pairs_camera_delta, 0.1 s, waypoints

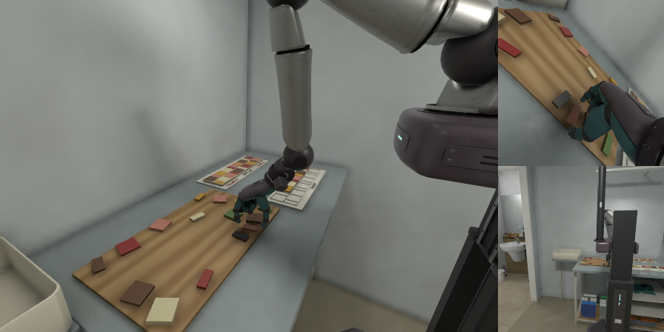R 5 159 642, -2 94 35, -97 -11 24, 40, tips 15 9 124, 15 84 126, 6 44 74, -10 40 66, -21 39 59. Base. Camera 1212, 2 -94 -35

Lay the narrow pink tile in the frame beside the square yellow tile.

position x=+0 y=+6 z=+3 grip=-4 thumb thumb_x=+0 thumb_y=+4 thumb_z=+0 index index_x=+0 index_y=-4 index_z=+0 middle middle_x=+0 middle_y=+0 middle_z=+0 ring ring_x=+0 ring_y=+0 ring_z=+0 little little_x=+1 little_y=+0 little_z=+0 | base forward=+0 left=+0 turn_left=+0.0
